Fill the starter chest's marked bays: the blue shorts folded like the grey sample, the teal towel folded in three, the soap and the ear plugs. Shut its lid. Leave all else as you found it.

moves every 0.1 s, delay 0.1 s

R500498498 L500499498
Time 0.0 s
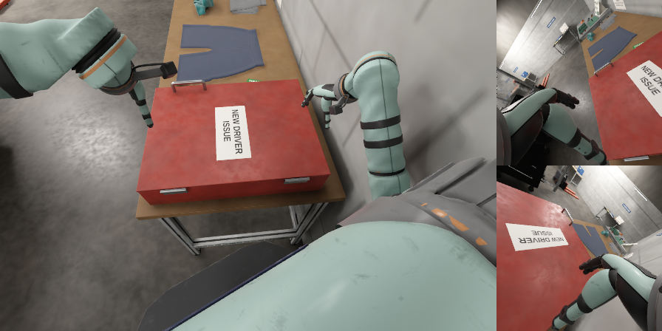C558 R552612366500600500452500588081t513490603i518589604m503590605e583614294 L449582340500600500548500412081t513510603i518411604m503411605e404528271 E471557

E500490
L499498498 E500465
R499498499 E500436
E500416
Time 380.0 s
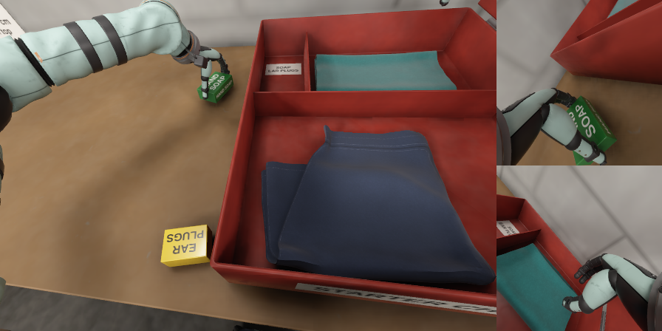C554 R582542367500600504504496600036t513515604i518563605m503564605e584513269 L474582378500600500452500412081t513510603i517412604m504415605e414531302 E517534

L501469498
L501469499e507489501
L501469499e508488501
L504468498500499500500e509489501
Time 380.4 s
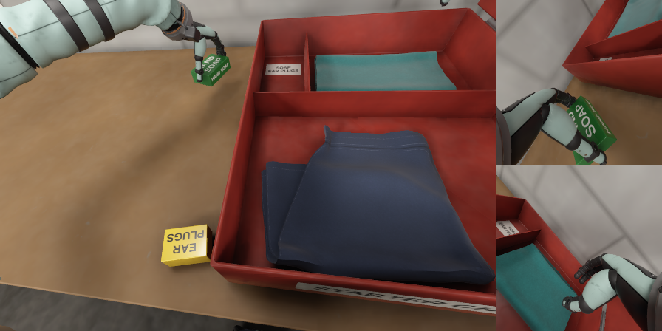C554 R582542367500600504504496600036t513515604i518563605m503564605e584513269 L474569379500600500452500412081t513510603i517412604m504415605e415526302 E517534

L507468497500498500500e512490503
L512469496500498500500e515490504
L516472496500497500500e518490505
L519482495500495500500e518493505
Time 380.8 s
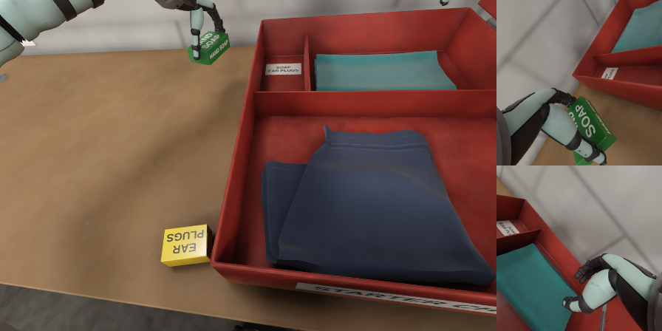C554 R582542367500600504504496600036t513515604i518563605m503564605e584513269 L478556378500600499454499411081t513510603i517412604m504415605e419520302 E517534

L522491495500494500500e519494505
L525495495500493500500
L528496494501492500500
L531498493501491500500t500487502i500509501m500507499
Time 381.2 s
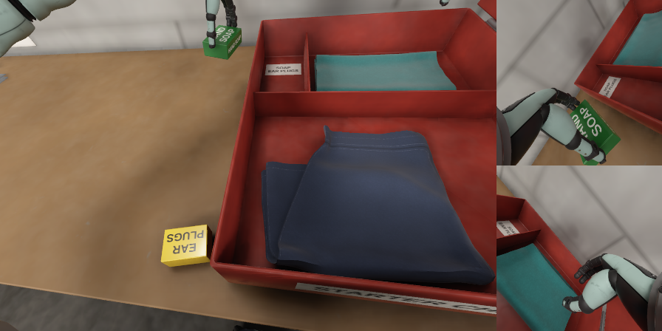C554 R582542367500600504504496600036t513515604i518563605m503564605e584513269 L488553377500600499463499407069t513501605i517418606m504420606e427517304 E517534

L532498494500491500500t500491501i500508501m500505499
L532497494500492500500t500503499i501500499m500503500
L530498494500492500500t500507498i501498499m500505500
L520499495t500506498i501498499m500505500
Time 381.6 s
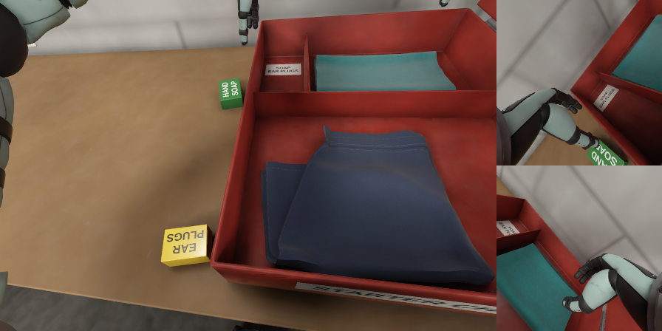C554 R582542367500600504504496600036t513515604i518563605m503564605e584513269 L502552375500600499476499403058t513495606i517423606m504425605e439515306 E517534

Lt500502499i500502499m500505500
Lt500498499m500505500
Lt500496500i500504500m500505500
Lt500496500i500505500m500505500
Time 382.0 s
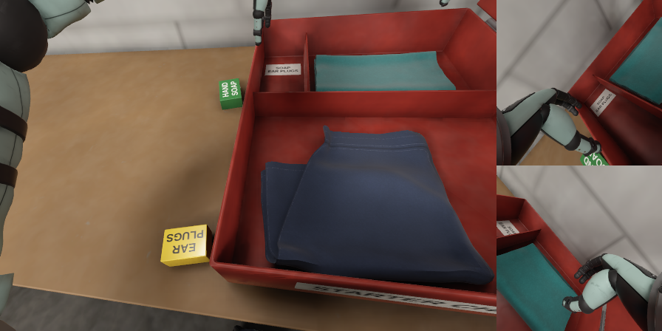C554 R582542367500600504504496600036t513515604i518563605m503564605e584513269 L506552374500600499479499402058t513498605i518424605m504431605e441515306 E517534

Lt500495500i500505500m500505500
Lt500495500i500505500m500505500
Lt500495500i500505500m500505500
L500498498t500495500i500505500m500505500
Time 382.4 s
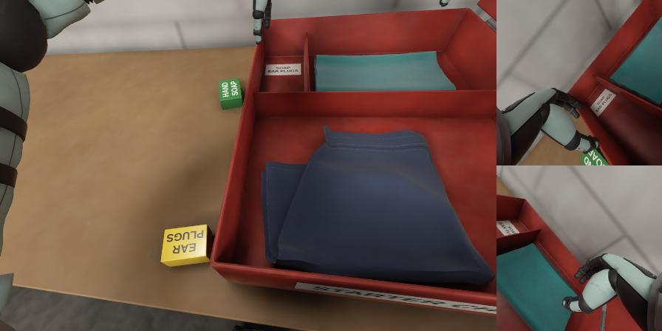C554 R582542367500600504504496600036t513515604i518563605m503564605e584513269 L506552374500600499478499402045t513492605i518430605m504438605e441515306 E517534

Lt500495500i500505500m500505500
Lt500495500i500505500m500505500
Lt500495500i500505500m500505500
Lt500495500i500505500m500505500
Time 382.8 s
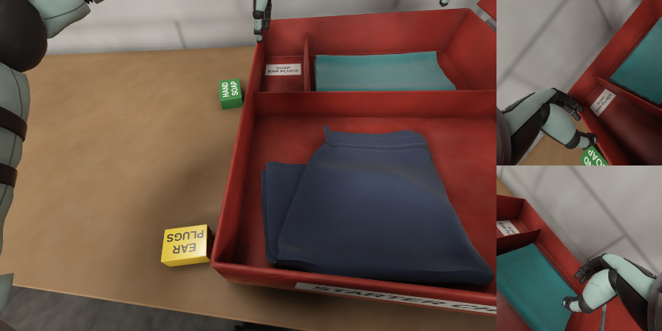C554 R582542367500600504504496600036t513515604i518563605m503564605e584513269 L506552374500600499478499402034t513486605i518437605m504444605e441515306 E517534

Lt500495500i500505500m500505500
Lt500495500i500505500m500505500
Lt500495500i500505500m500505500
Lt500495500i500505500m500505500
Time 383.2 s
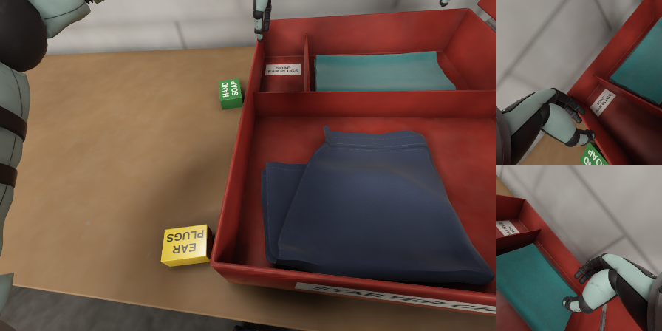C554 R582542367500600504504496600036t513515604i518563605m503564605e584513269 L506552374500600499478499402022t513481605i518443605m504450605e441515306 E517534

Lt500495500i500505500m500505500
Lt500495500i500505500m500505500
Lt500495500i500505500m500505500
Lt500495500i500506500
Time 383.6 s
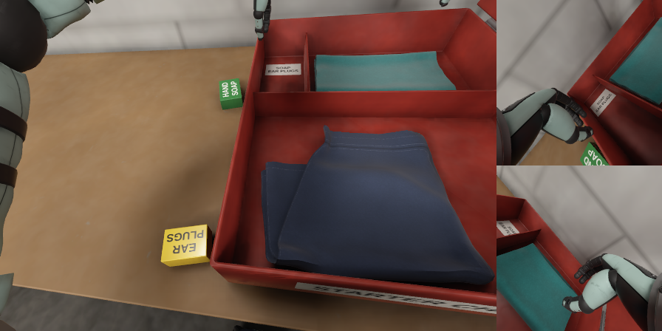C554 R582542367500600504504496600036t513515604i518563605m503564605e584513269 L506552374500600499478499402010t513475605i518449605m504456606e441515306 E517534

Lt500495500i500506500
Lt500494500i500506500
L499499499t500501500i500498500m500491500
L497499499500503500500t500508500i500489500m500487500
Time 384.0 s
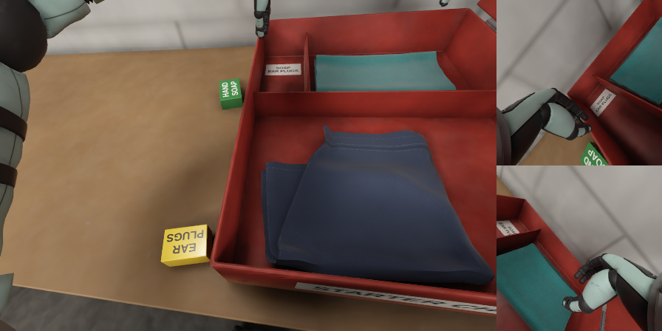C554 R582542367500600504504496600036t513515604i518563605m503564605e584513269 L506552374500600499478499402000t513469605i518455606m504458606e441515306 E517534

L493498499500507500500t500514500i500482500m500483500
L490498499500510500500t500517500i500481500m500483500
L488498499500513500500t500518500i500481500m500483500
L486498499500515500500t500519500i500482500m500480500
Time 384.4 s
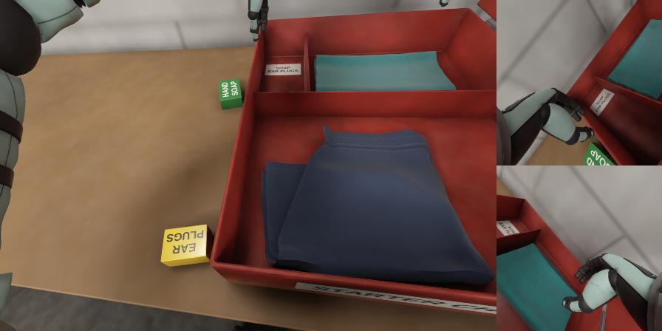C554 R582542367500600504504496600036t513515604i518563605m503564605e584513269 L503552374500600499467499406034t513484605i518436606m504439606e435517306 E517534

L485499500501516500500i500487500m500484500
L486499500500516500500t500509499i500493499
L487499499500516500500
L488499499500516499500
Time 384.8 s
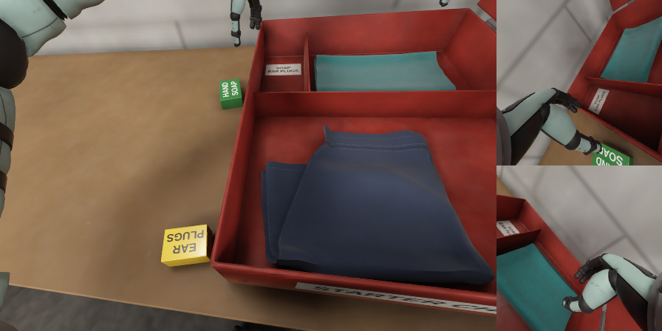C554 R582542367500600504504496600036t513515604i518563605m503564605e584513269 L496552375499600500445499417066t513500605i518421606m504421606e429521306 E517534

L488499499500516499500
L488499500500516500500
L489499499501516500500
L489500499501516501500
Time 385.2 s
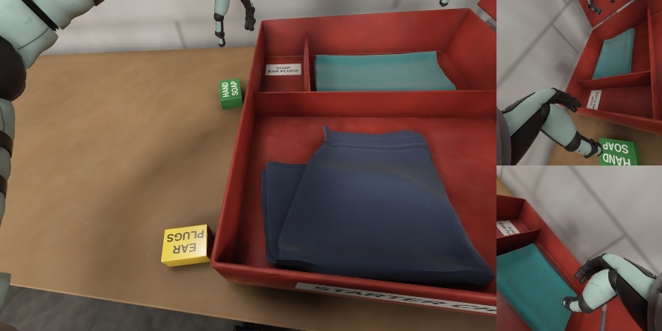C554 R582542367500600504504496600036t513515604i518563605m503564605e584513269 L491553375500600500426500433068t513501604i518421605m504420606e425525306 E517534

L489501499501516501500
L489503499502516501500
L489506499503516501500
L489508499502516501500
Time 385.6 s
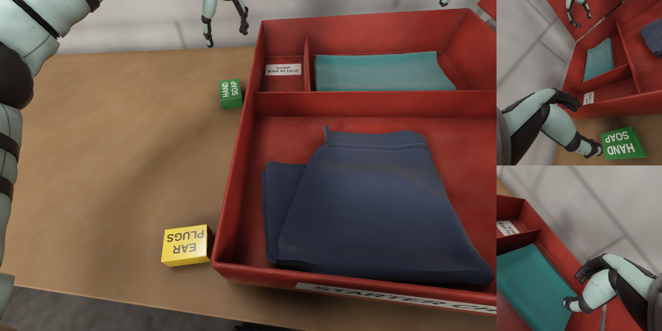C554 R582542367500600504504496600036t513515604i518563605m503564605e584513269 L486554375499600503412501453068t513501604i518421605m504420606e424529306 E517534

L490510499502516501500
L492512498502516501500
L494514498502515501500e507508503
L496518498502512501500
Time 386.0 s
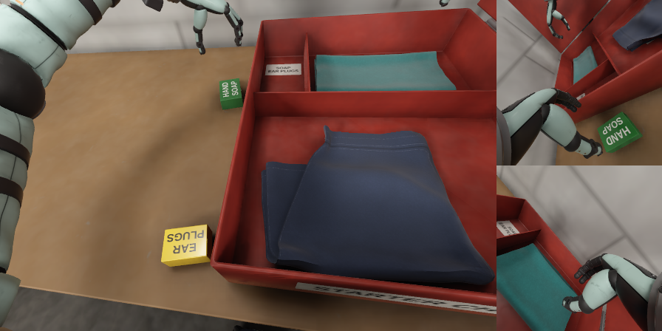C554 R582542367500600504504496600036t513515604i518563605m503564605e584513269 L482559375499600506404501474068t513501604i518421605m504420606e425532307 E517534

L499521498502509501500
L501526498501505501500
L503529498
L503525498
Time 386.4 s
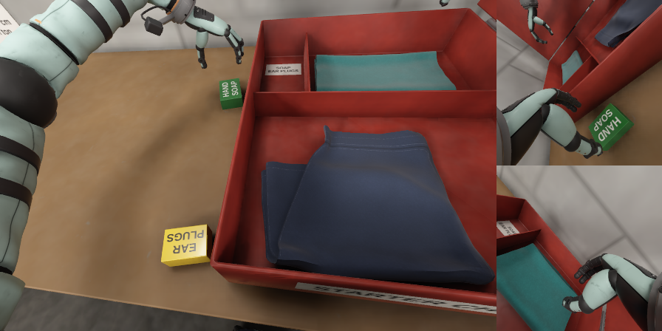C554 R582542367500600504504496600036t513515604i518563605m503564605e584513269 L482571376499600509401500488068t513501604i518421605m504420606e424539308 E517534

L502518498
L501508498
hold
hold
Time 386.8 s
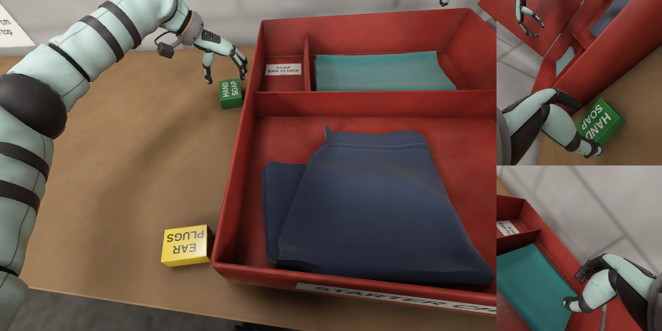C554 R582542367500600504504496600036t513515604i518563605m503564605e584513269 L482578375499600509401500488068t513501604i518421605m504420606e424541308 E517534

hold
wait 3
L500499498
hold
L500498498
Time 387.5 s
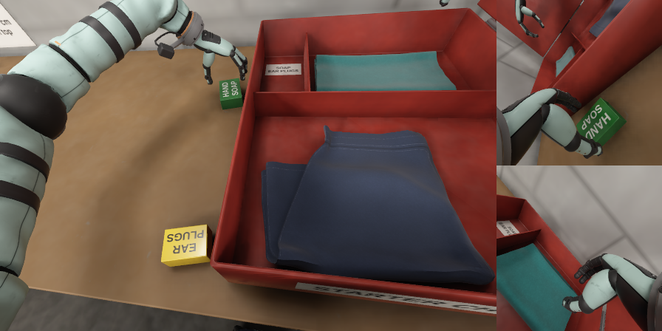C554 R582542367500600504504496600036t513515604i518563605m503564605e584513269 L482578375499600509401500488068t513501604i518421605m504420606e424541308 E517534

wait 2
L501502498
L503509498
L504513498
L502513498
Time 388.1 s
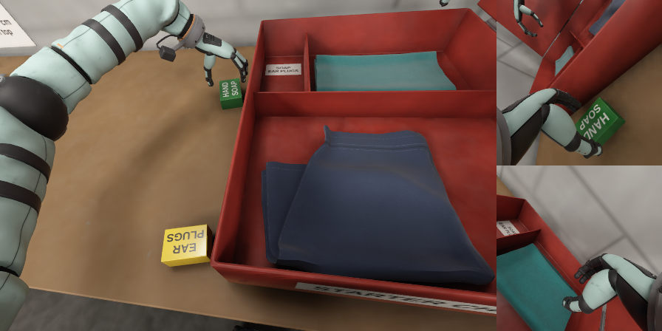C554 R582542367500600504504496600036t513515604i518563605m503564605e584513269 L483581375499600508401500488068t513501604i518421605m504420606e424543308 E517534

L501513498
L500514498
L500510498
hold
